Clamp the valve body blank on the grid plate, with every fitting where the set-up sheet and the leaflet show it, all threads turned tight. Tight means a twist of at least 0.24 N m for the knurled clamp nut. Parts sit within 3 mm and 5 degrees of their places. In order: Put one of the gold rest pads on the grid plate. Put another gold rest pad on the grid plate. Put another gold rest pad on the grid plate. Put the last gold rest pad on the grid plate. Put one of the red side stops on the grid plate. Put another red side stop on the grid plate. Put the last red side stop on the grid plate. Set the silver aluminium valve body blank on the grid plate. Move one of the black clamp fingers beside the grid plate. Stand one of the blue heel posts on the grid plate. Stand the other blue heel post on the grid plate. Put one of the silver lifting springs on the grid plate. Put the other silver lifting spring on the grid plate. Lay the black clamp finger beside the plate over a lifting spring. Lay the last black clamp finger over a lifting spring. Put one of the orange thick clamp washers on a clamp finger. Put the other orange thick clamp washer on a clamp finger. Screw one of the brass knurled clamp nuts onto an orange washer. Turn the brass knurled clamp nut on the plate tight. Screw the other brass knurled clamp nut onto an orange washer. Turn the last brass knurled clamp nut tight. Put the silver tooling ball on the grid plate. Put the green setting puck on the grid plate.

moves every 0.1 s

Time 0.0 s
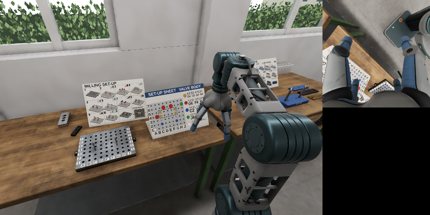C534 R551608371500600500408500462160t500407658i593500658m500593658r407500658e554557301 E478534

hold
hold
R499499502501502500500
R498498506501506500500
R497497510502510500500
R495497513503514501500
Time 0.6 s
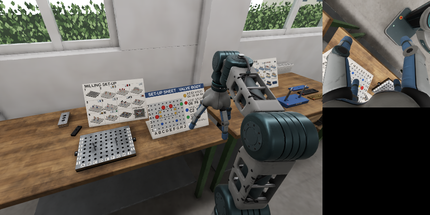C534 R551607373500600501405500468160t500407658i593500658m500593658r407500658e553557302 E478534

R493495516505517501500
R492494520506521502500e498501509
R491493523506524503500e499501512
R490492525507527504500e497501513
R487491528507530504500e494502514
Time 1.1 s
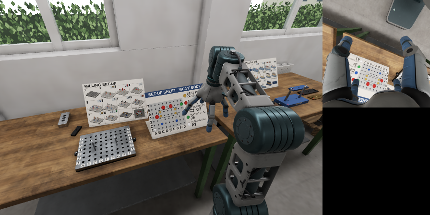C534 R546604385498599512401497511160t500407658i593500658m500593658r407500658e551558308 E478534

R485490531508533506500e493502515
R485488533509536508500e493502516
R483487532509538510500e492503517
R482486534509539512500e491504517
R481485535509540514500e490504517
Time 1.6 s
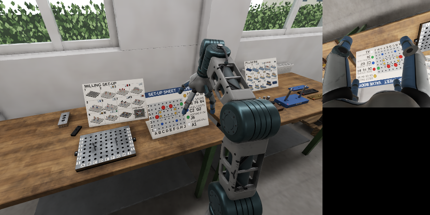C534 R537597403497596528431477569160t500407658i593500658m500593658r407500658e547559318 E478534

R480484535509541516500e489504518
R479484534509542518500
R478484533509542520500
R478483532509541522500
R479483530509540523500e488505515
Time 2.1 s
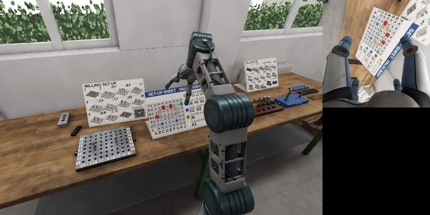C534 R526588422494588546510454588160t500407658i593500658m500593658r407500658e540562329 E478534

R478483528509539525500e487504513
R478483527508538526500e487505513
R479484525507536527500e486507514
R480485523507534527500e486507513
R481485520506532527500e487507511
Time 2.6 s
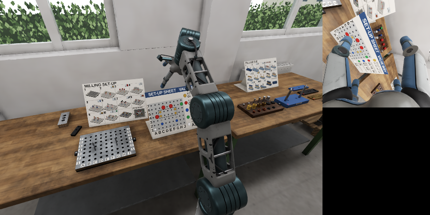C534 R515580436492578562581469549160t500407658i593500658m500593658r407500658e531566336 E478534

R482486518506529526500
R484488516505526525500
R485488514505524524500
R486489512504521523500e491505507
R487491510504519520500
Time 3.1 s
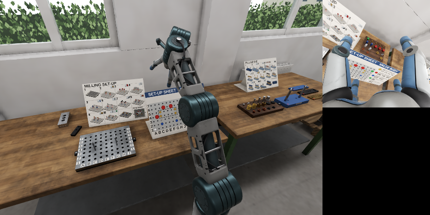C534 R506573444491568572599511503160t500407658i593500658m500593658r407500658e524569342 E478534

R490493508503516518500
R491494506503513515500
R493495505502510512500
R495496504501507509500
R497498503501505506500e499500500
